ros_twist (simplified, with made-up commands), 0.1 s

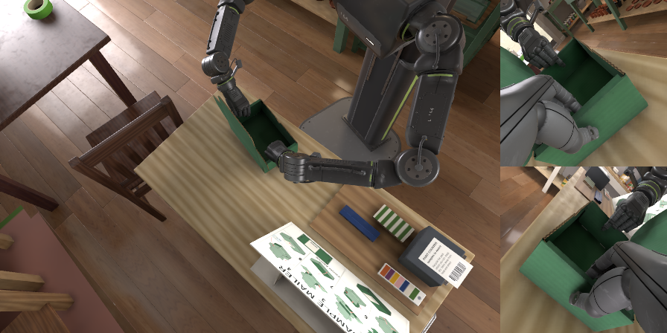R 487 -91 41, 0 11 -99, -7 99 11, 0, tips 13 30 104, 14 46 103, 5 39 50, -8 36 47, -18 35 43. L 478 116 43, 0 -11 -99, 2 99 -11, 0, tips 14 -29 103, 14 -46 103, 5 -39 51, -9 -36 47, -19 -35 43. Base. Camera 703 516 1071, -11 -38 -92, -85 52 -11

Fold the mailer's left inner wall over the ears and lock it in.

right_twist: {linear: {x: 0.000, y: 0.000, z: 0.000}, angular: {x: 0.00, y: 0.00, z: 0.00}}
right_gripper: {position: 0.000}
right_thumb: {thumb_x: 0.000, thumb_y: 0.000, thumb_z: 0.000}
right_index: {index_x: 0.000, index_y: 0.000, index_z: 0.000}
right_middle: {middle_x: 0.000, middle_y: 0.000, middle_z: 0.000}
right_ring: {ring_x: 0.000, ring_y: 0.000, ring_z: 0.000}
right_little: {little_x: 0.000, little_y: 0.000, little_z: 0.000}
left_twist: {linear: {x: 0.001, y: 0.000, z: -0.012}, angular: {x: 0.10, y: -0.01, z: 0.00}}
left_gripper: {position: 0.000}
left_thumb: {thumb_x: 0.000, thumb_y: 0.000, thumb_z: 0.000}
left_index: {index_x: 0.000, index_y: 0.000, index_z: 0.000}
left_middle: {middle_x: 0.000, middle_y: 0.000, middle_z: 0.000}
left_ring: {ring_x: 0.000, ring_y: 0.000, ring_z: 0.000}
left_little: {little_x: 0.000, little_y: 0.000, little_z: 0.000}
cmd_vel: {linear: {x: 0.000, y: 0.000}, angular: {z: 0.00}}
